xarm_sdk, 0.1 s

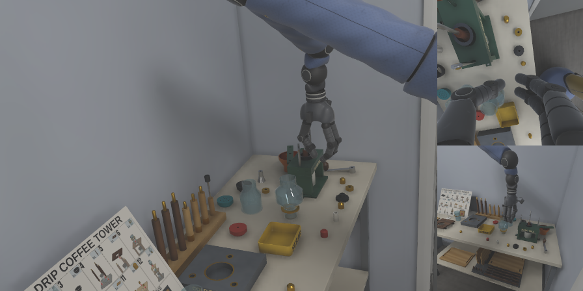R 360 -760 973, -1 0 -100, -79 61 1, 18, tips 0 -21 176, 15 19 178, -15 20 178. Base. Camera 506 687 1620, 11 -92 -37, -99 -6 -13
arm.set_servo_cartesian([360.4, -759.9, 972.7, 179.5, -0.3, -127.7])
arm.set_gripper_position(101)
arm.move_thumb(0.0, -21.2, 175.9)
arm.move_index(15.2, 18.8, 177.9)
arm.move_middle(-15.2, 19.9, 177.6)
base.move(0.0, 0.0, 0.0)

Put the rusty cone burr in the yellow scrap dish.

arm.set_servo_cartesian([371.1, -800.6, 1006.8, 179.4, -0.3, -122.2])
arm.move_thumb(0.0, -21.3, 176.9)
arm.move_index(15.2, 19.8, 177.8)
arm.move_middle(-15.2, 19.9, 178.6)
